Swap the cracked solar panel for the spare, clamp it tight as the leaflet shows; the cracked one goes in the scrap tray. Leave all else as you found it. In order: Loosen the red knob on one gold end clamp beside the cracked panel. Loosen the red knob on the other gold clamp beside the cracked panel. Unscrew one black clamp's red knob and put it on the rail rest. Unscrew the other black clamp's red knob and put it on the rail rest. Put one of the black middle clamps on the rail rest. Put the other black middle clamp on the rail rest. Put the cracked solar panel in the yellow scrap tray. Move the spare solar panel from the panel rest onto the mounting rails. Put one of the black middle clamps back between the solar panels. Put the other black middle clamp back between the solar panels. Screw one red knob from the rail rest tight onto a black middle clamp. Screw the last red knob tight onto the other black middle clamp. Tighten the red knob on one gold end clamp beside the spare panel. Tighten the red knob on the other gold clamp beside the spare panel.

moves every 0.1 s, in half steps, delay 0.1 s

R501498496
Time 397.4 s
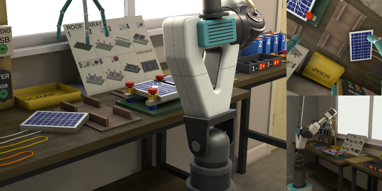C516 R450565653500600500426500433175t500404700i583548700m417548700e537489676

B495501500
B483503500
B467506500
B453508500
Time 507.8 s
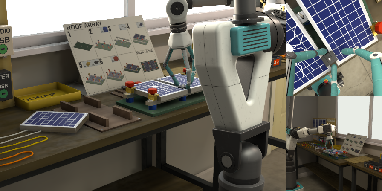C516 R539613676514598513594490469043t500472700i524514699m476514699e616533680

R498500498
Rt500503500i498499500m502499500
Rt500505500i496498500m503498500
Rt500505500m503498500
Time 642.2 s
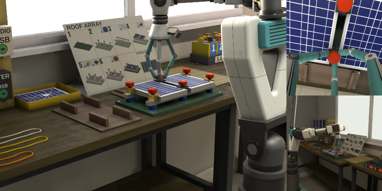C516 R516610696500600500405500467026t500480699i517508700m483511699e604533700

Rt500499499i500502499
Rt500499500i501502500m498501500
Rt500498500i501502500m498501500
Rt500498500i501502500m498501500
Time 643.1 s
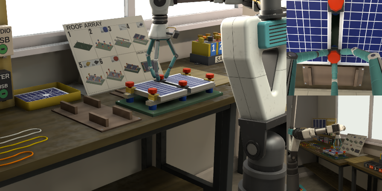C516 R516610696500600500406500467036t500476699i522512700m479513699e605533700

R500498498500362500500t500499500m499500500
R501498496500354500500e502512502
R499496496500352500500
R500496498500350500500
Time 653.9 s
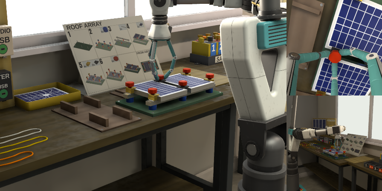C516 R515611696500600500535500406023t500483698i519508699m487510699e605536701

R505494497500636500500i449476472m544471473
R503494496500636500500i447481471m542467472
R505492495500634500500i444487472m537462473
R503492492500634500500i444493473m533457473
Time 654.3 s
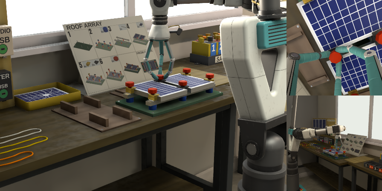C516 R516611697500600500463500407024t500485697i520495697m497519697e605535700

R503490490500634500500t501535485i444499474m529452473e500488498
R502490488498630500500t501535485i444503474m527449473e498488498
R502490488498602500500t501535485i443505475m524446473
R501496492500468500500t501534485i442510475m520443473
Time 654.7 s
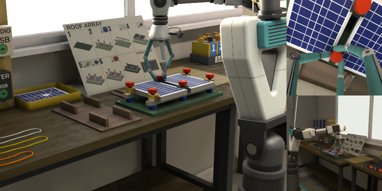C516 R516612698500600501415500447025t500486696i519489696m504521695e605534700

Ri464502484m524460477
hold
hold
Rm526460476
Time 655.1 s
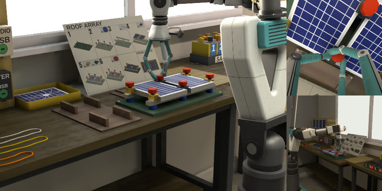C516 R515612699500600502428501431023t500490695i507482690m506522695e605534700

R502492484t500517494i481500493m517478489
R503492480t500502500i498500500m502498500
R505490479t500499500i501500500m499500500
R506490477496498499500t500499499i501502500m499500500
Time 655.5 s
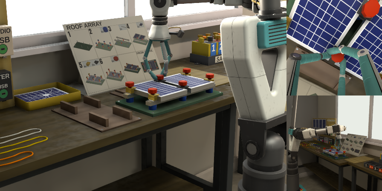C516 R516611698500600502429501430027t500485697i509480691m504524696e605534700

R503490478496498499500m499501499
R503490478t500502498i500503500m498501499
R500490484t500495500i511511504m485500502
R500492488498500500500t500490501i512521507m479496503
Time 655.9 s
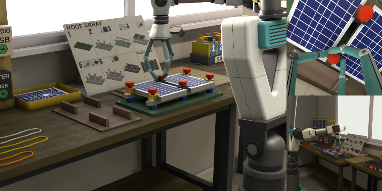C516 R517610696500600500429500429030t500480697i511483691m502524695e605534700

Rt500489502i511522507m481495503
Ri505518505m487493502
Rt500499501i502511502m493495501
Rt500503501m496496501
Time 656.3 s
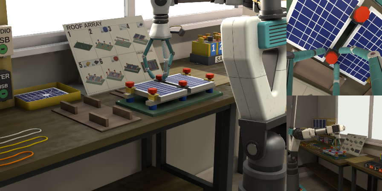C516 R516610695500600499429499429042t500468699i523510699m479516699e605534700

R500496498t500504500i501503500m498498500
R500484498
R498472498
R499456496i500501500
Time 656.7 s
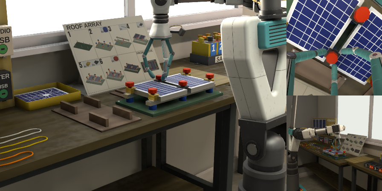C516 R517608695500600499429499429041t500472699i524513699m477514699e605533700

R499450496500496500500t500499500i501502500m498501500
R499452496500478500500
R497458495500454500500
R493466491500422500500
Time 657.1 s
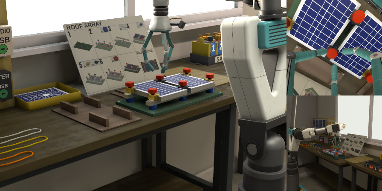C516 R516602695500600499434499425044t500472699i525514699m475515699e605531700

R488474486500394500500
R484484483502376500500
R479492479502366502500
R475494476500364502500e476506498
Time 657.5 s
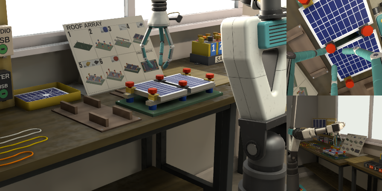C516 R514598693500600499484499401045t500471699i525515699m475515699e603531699

R472496471500362502500
R466498469500362500500
R461498464502362500500
R459500463502364500500
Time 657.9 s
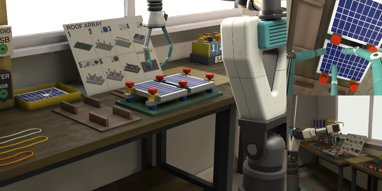C516 R510598689500600499557499418045t500471699i525515699m475515699e599532699

R457498461500364502500
R457498461500364502500e457506491
R457498461500362502500
R457496461500362502500
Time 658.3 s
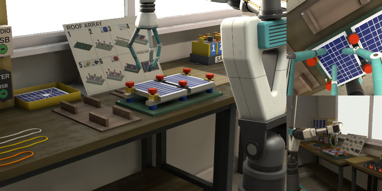C516 R503598683500600500598500480045t500471699i525515699m475515699e591533698

R457496461500362500500
R459498463500364500500
R459498463500364500500
R463498464500364502500
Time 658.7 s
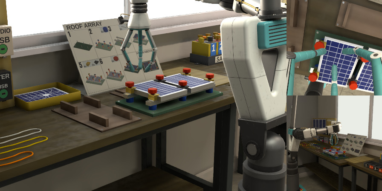C516 R496598678501600500585500553045t500471699i525515699m475515699e583534696

R467498467500362502500
R472500473500362502500e471506490
R475500476500362500500
R479506481500364500500
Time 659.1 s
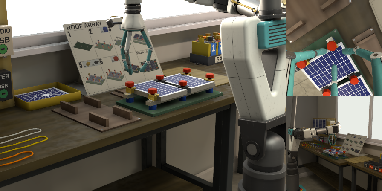C516 R491598673500600500524500597045t500471699i525515699m475515699e577536694

R484514483500362500500
R490526488500362500500
R493534493500362500500
R497542493500364502500
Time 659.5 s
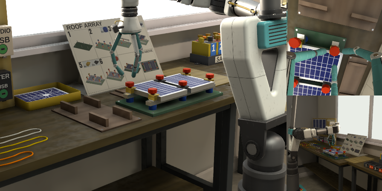C516 R488601671501600500450500587045t500471699i525515699m475515699e574538693

R499546496500366502500
R501542496500384500500
R500530498500408500500t500502500i499499500m501499500
R500516498500442500500t500504500i497498500m504497500
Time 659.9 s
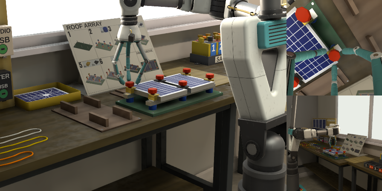C516 R488608671500600500406500533045t500471699i525515699m475515699e574543693

R498506498500470500500t500504500
Rt500504500i497498500m504498500
Rt500504500i497498500m504498500
Rt500504500i497498500m504498500
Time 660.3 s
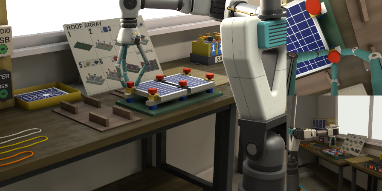C516 R488610671500600500401500515035t500477699i521512699m480512699e574544693

R501498496t500504500i497498500m504498500
Rt500500501i497498500m504498500
Rt500499500i497498500m499500500
Rt500501500i499500500m501499500
Rt500511497i489494497m512493496
Rt500519494i479488492m523487491
Rt500516495i481489493m520488492
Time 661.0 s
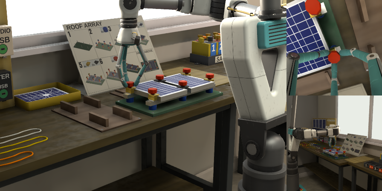C516 R488610671500600500401500515026t500481699i517510699m483510700e573544693

Rt500517494i478487491m523486491
hold
Ri479488491
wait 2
R500496498500522500500
R500496498500550500500
R500496498502588500500e502492500
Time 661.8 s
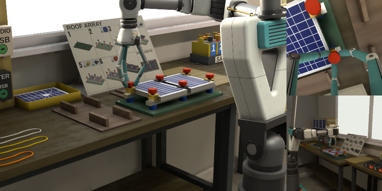C516 R488610671500600500402500520025t500482699i517509699m484510699e574544693

R500496498502616500500
R500496498502636500500i477490491
R500496498500644500500
R500496498500646500500
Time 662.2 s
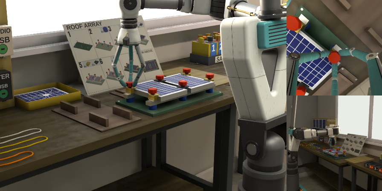C516 R488610671500600500425500566025t500481699i517509699m485510699e574543693

R500496498500646500500m521485490
R500496498500646500500
R500496498500648500500i477491491e502492500
R500496498500648500500
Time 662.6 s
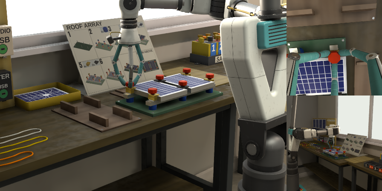C516 R488610671500600500497500600025t500481699i517509699m484510699e574543693

R501496496500648500500
R501496496500648500500
R501496496500648500500
R501494496500646500500
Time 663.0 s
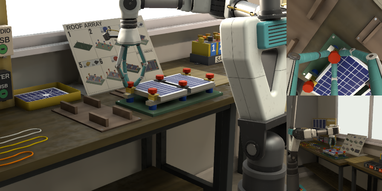C516 R488610671500600500571500571025t500482699i516510699m484510699e574541693

R501494496500646500500
R501494496500646500500
R501494496500648500500e498486498
R501494496500648498500
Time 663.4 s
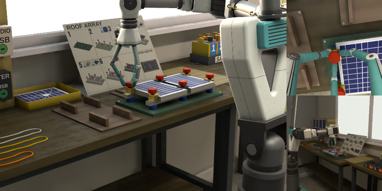C516 R488610671500600500600500497025t500482699i516510699m484510699e574541693

R501494496500648498500
R501494496500648500500
R501494496502646500500
R501494496502646500500
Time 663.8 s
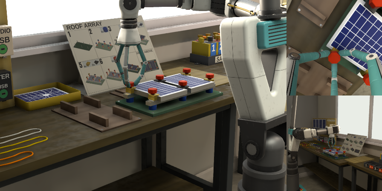C516 R488610671500600500558500418025t500482699i516510699m484510699e574538693

R499494496500646500500
R499494496500648500500
R499494496500648500500
R499494496500648500500t500519493i474488489m526484488
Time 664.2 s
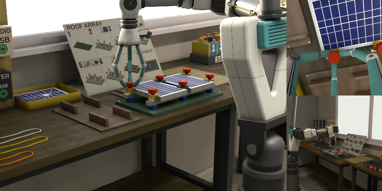C516 R488610671500600500491500400025t500482699i516510699m484510699e574537693

R498494498500644500500t500512496i483493494m517489493e500486498
R498494498500626500500t500504499i494498498m506496498
R498494498500600500500t500499500i501500500m499500500
R500494498502562500500t500499500i501501500m499501500
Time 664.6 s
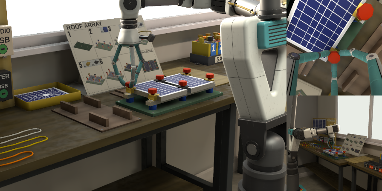C516 R488610671500600500423500437026t500481699i517510699m484510699e574536692

R500496498500532500500t500499500i501502500m498501500
Rt500499500m498501500
R501498496500504500500t500498500i502502500m497501500
Rt500498500
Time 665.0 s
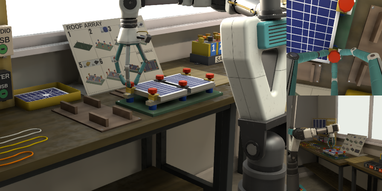C516 R488610671500600500408500460032t500478699i519511699m481512700e574535692

R501498496i501501500
Rt500499500i501500500
R500498498500486500500t500499500m499500500
R500500498500464500500t500499500i501500500
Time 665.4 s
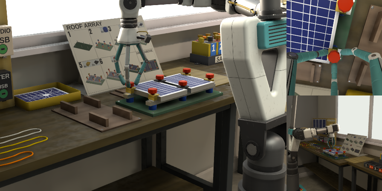C516 R488610671500600500408500461035t500476699i521512699m479512700e574534692

R500500498500432500500t500499500
R500500498500402500500
R500498498500378500500
R500498498500366500500
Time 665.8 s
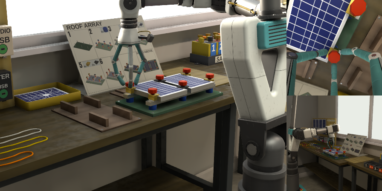C516 R488610671500600500424500435037t500475699i522512699m478512700e574536693

R501498496502360500500
R501498496502358500500
R501500496500358500500
R500500498500358500500
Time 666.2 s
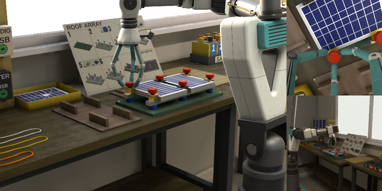C516 R488610671500600500489500401037t500475699i522512699m478512700e574538693

R500500498500370500500t500505500i496498500m505498500
R500498498500388500500e498502500
R501498496500420500500m505497500
R499498496500454500500t500499500i496498500m505497500
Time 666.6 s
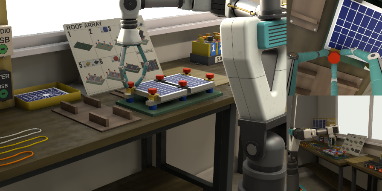C516 R488611671500600500559500419030t500479699i519511699m482511700e574539693

Ri496498500m501500499
Ri501500500
Rt500516495i483490493m519490492
R500498498t500528490i468481485m534481485
